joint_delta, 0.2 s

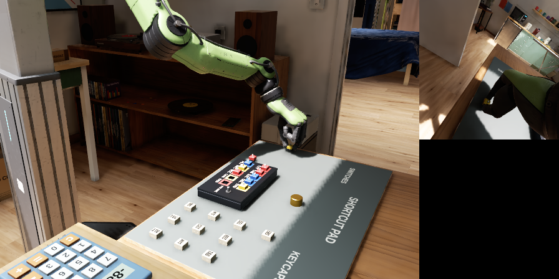R joints 2 35 65 -59 81, 401 -537 34, 3 3 -100, 20 -98 -3, 3, tips 15 35 124, 15 61 125, 6 44 71, -10 40 63. Torso joints 797. Base. Camera -452 -1083 445, 65 66 -37, 72 -70 0

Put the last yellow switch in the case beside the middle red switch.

R444531599455540498t501509498i501492498m500500498r500500498
